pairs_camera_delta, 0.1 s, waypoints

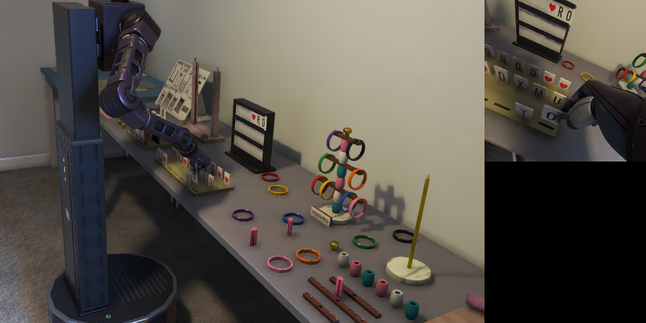R -159 34 1770, -20 77 61, 90 -10 42, 0, tips 13 30 105, 14 42 105, 6 37 57, -8 34 52, -17 33 47. Base. Camera 738, 6 -94 -35

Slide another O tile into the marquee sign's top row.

position x=+11 y=-25 z=+1 rotation rx=+0.2 ry=-0.2 rz=-0.2 grip=+1 thumb thumb_x=+1 thumb_y=+10 thumb_z=-3 index index_x=+1 index_y=-4 index_z=-2 middle middle_x=+0 middle_y=+0 middle_z=-1 ring ring_x=+0 ring_y=+0 ring_z=+0 little little_x=+0 little_y=+0 little_z=+0 | base forward=+0 left=+1 turn_left=+0.0
